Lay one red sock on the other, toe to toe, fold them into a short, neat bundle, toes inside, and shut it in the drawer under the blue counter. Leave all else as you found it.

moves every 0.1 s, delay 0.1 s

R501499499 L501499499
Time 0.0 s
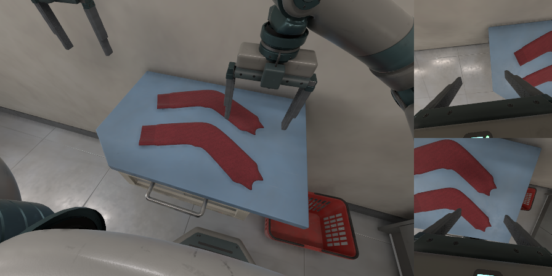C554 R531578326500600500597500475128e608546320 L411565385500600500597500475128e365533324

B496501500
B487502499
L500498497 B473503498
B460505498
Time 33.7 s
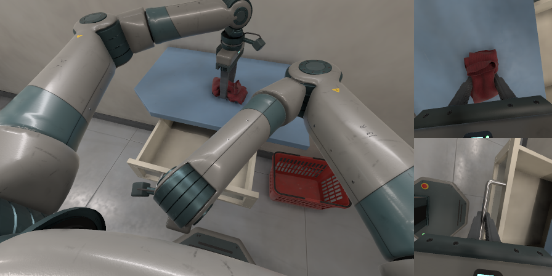C554 R489624293493596529526474593012e556556330 L520607389500600500456500410058e440546360

L500499499500500500490
L500499499500500500490
L500499499500500500490
L500499499501500500490
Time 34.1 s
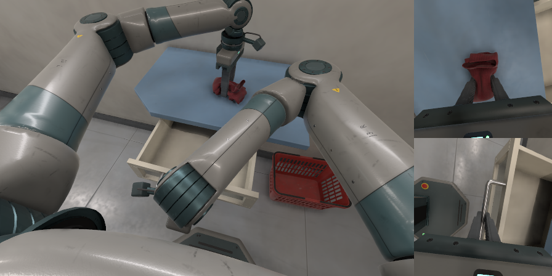C554 R489624293493596528526474593012e556556330 L520607389500600500456499410039e441546360

L500499499501500500490
L500499498500500500503
hold
L500494498
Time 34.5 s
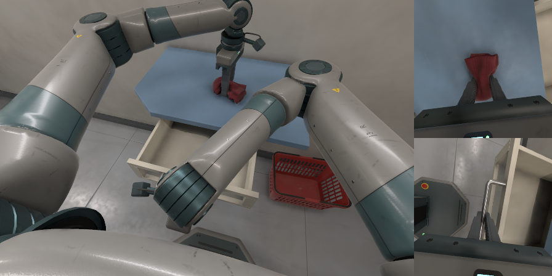C554 R489624293493596528526474593012e556556330 L520607389500600500456500410033e440546360

L498485496
L494475490
L488468481e486483499
L480469470e474483497
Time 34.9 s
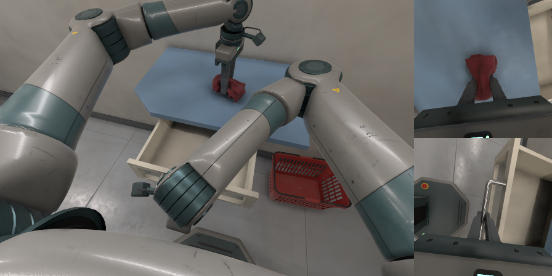C554 R489624293493596528526474593012e556556330 L519602387500600500456500410033e439544360

L472474458e466486496
L465482450500498500500
L462488445500496500500
L461494443499494501500
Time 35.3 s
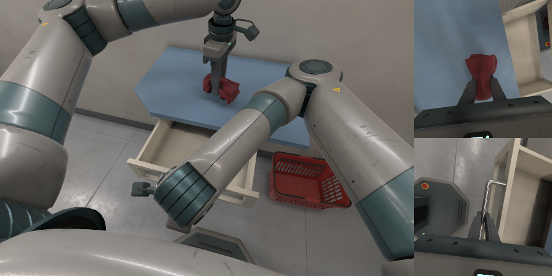C554 R489624293493596528526474593012e556556330 L509594374500600501457501410033e428539358

L460498442499493501500
L460499442499492501500e461499489
L460501441499491501500e462498488
L462506444498492501500
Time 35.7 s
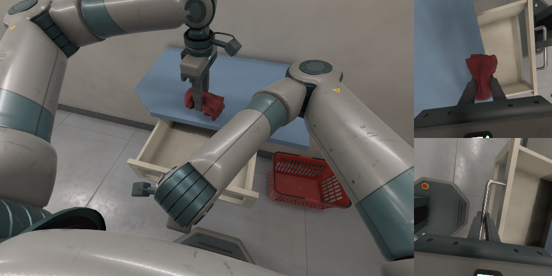C554 R489624293493596528526474593012e556556330 L495593354500600502465502406033e413538355

L466515450498493501500
L472527459
L479540468499497500500
L486551478
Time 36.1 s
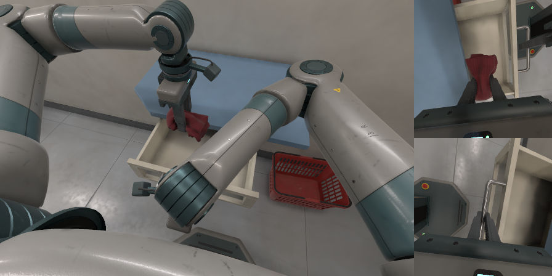C554 R489624293493596528526474593012e556556330 L484599338500600501472501404033e402540351

L493557487
L497559493
L499559497
L500554498
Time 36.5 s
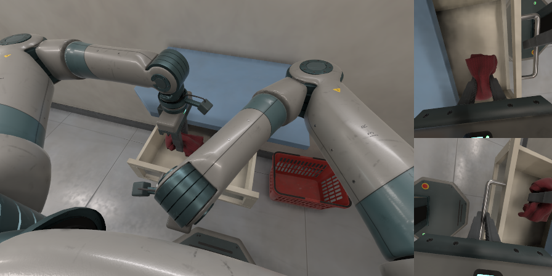C554 R489624293493596528526474593012e556556330 L481619334500600500473500404033e399552349

L500546499e499528495
L500534499e499519496
L500522499
L500511499
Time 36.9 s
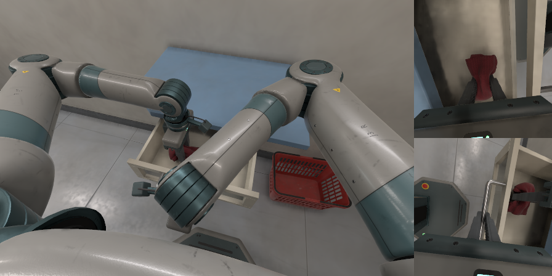C554 R489624293493596528526474593012e556556330 L481635334500600500473500404033e398563348

L500504499500500500500
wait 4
L501499499500500500540
L501499499500500500540
L501499499500500500540
L500499499500500500540
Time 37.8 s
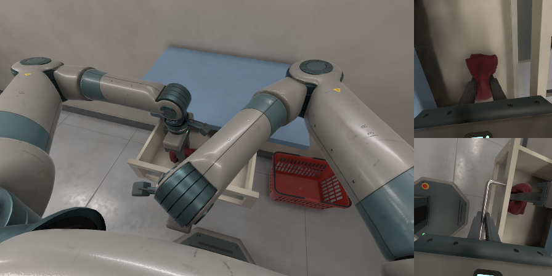C554 R489624293493596528526474593012e556556330 L481637334500600500473500404033e398565347

L500499499500500500540
L500499499500500500540
L500499499500500500539
hold
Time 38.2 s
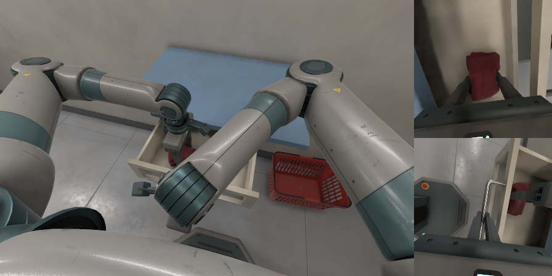C554 R489624293493596528526474593012e556556330 L481637334500600500473500404073e398565347

hold
hold
L501495499
L501487499
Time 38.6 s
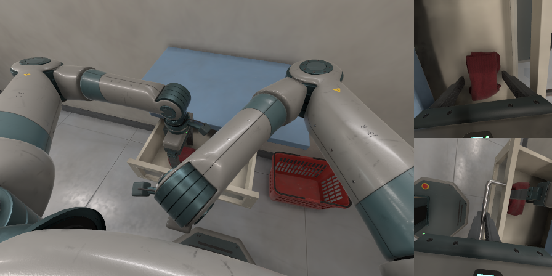C554 R489624293493596528526474593012e556556330 L481637334500600500473500404112e398565347

L501475500
L500464499
L500455499
L501448499
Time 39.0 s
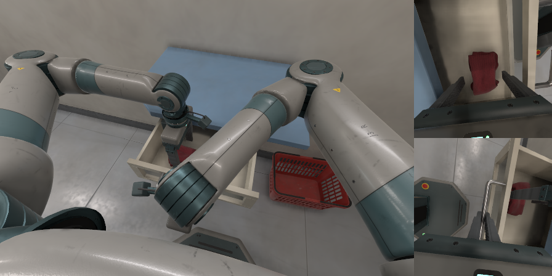C554 R489624293493596528526474593012e556556330 L481628334500600500473500404112e398561348

L500444500
L497443500
L491445501
L485448503e485466492
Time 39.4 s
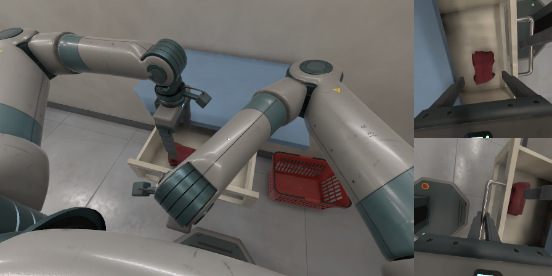C554 R489624293493596528526474593012e556556330 L480609334500600500473500404112e398549349

L483456504
L485467504
L489480502
hold
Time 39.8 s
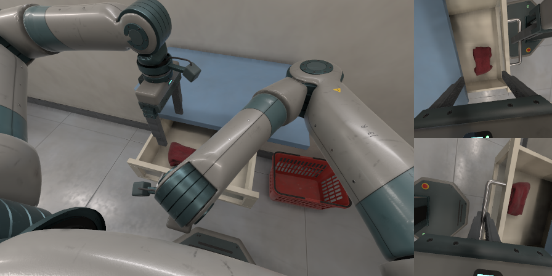C554 R489624293493596528526474593012e557556330 L475595336500600500473500404112e392539346

hold
R500500499
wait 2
R502500507 L494498500
R505500517 L487496502
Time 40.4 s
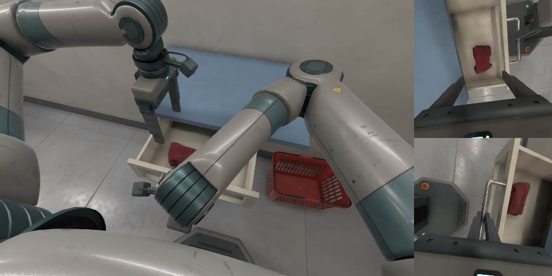C554 R489624293493596528526474593012e556556330 L474594336500600500473499404112e391538345

R510500532 L476494504
R513500543 L469493506
R515500549 L464492507
R516500551 L462492507
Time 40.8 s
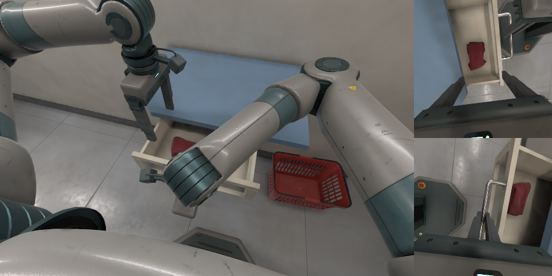C554 R491624302493596528526475593012e566555330 L467592337500600500473500404112e384538341

R516500551 L462491507
R516500551 L462491507
R516500549 L463491507
R515500545 L465492506
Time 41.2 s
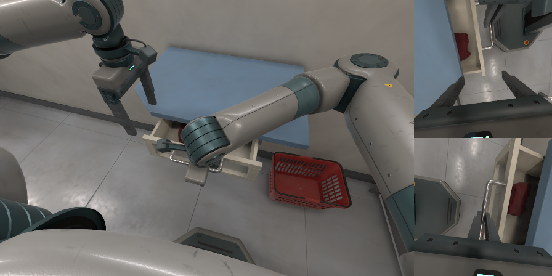C554 R496624319492596527526475593012e580552329 L454590340500600500473500404112e371539331

R513500538 L473494504
R512500531 L481495503
R510500524 L490497501
R508500519
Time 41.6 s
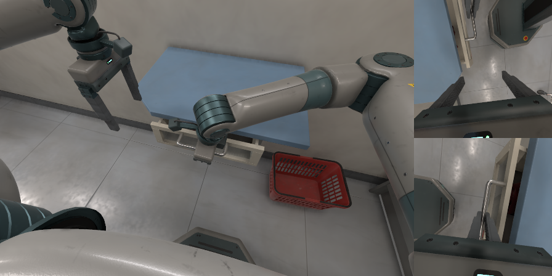C554 R500624332492596528526475593012e588551327 L443587342500600500473500404112e364539322

R507500514
R506500510
R505500507
R505500506
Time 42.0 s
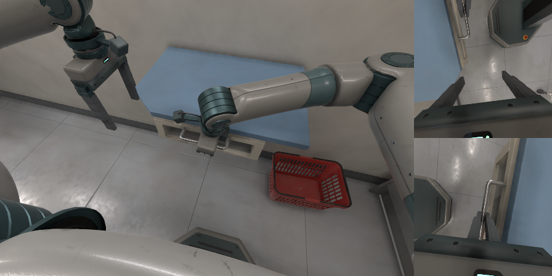C554 R501624338492596528526475593012e591550326 L442587342500600500473500404112e363539322

hold
R504500504
R504500503
R504500503
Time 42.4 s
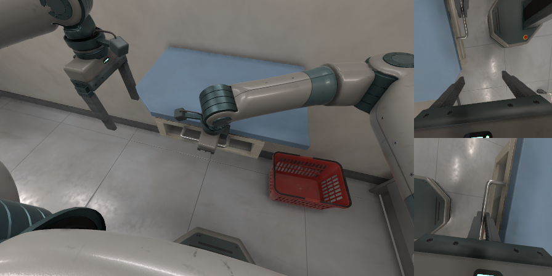C554 R502624339492596528526475593012e591550326 L442587342500600500473500404112e363539322

hold
R504500502
R504500503
hold
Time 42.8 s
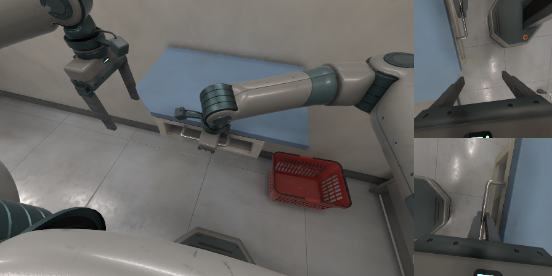C554 R502624340492596528526475593012e592550326 L442587342500600500473500404112e363539322

hold
hold
hold
R504499500501502500522
R504498500
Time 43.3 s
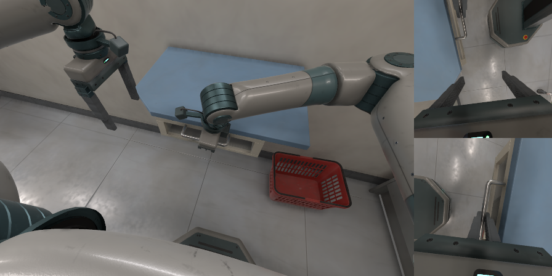C554 R502624340492596528526475593012e592550326 L442587342500600500473500404112e363539322

R503498500501502500500
hold
R500498499
R500497499
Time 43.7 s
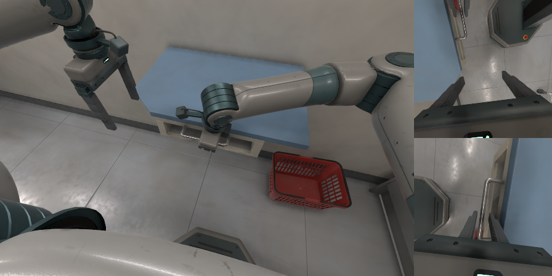C554 R503624341493595529527474593034e592550326 L442587342500600500473500404112e363539321

R501492497
R502484494
R503472490
R504463486e502472499
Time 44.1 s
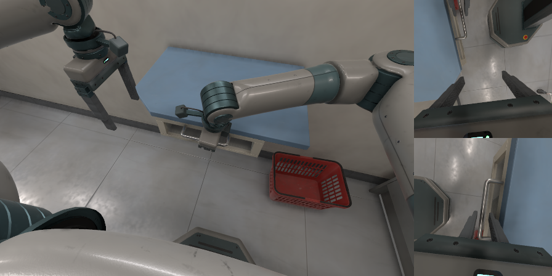C554 R503621340493595529528474592034e592549326 L442587342500600500473500404112e363539321

R508458480
R512457473
R518460467
R521464464
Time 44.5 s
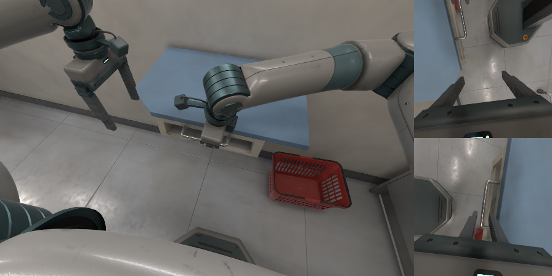C554 R505608334493595529528474592034e594539325 L442587342500600500473500404112e363539321

R519472469
R514481477
R508490487
hold
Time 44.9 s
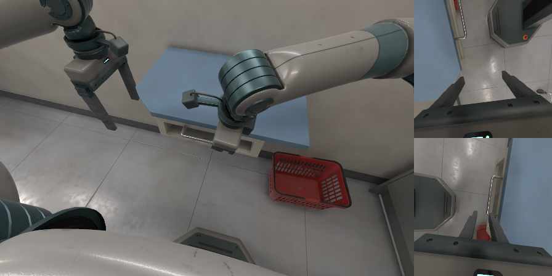C554 R511598324493595530528473592034e599531323 L442587342500600500473500404112e362539322

hold
hold
hold
hold
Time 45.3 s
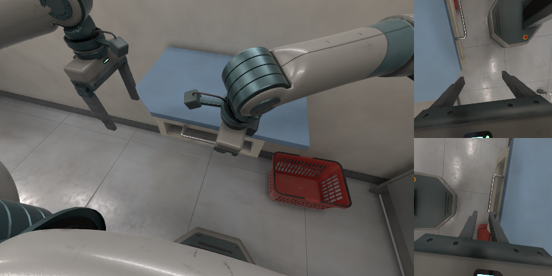C554 R512597322493595529528474592034e599530322 L442587342500600500473500404112e363539321

hold
hold
hold
hold
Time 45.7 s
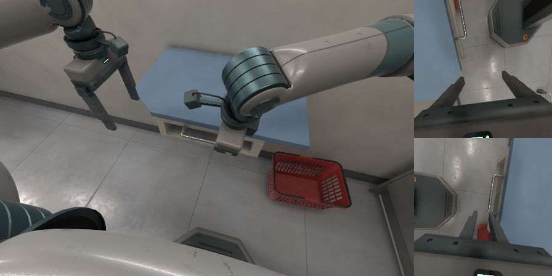C554 R512597322493595529528474593034e599530322 L442587342500600500473500404112e363539321

hold
hold
hold
hold
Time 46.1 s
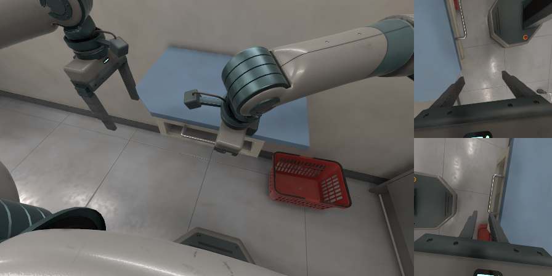C554 R512597322493595529528474593034e599530322 L442587342500600500473500404112e363539321

done
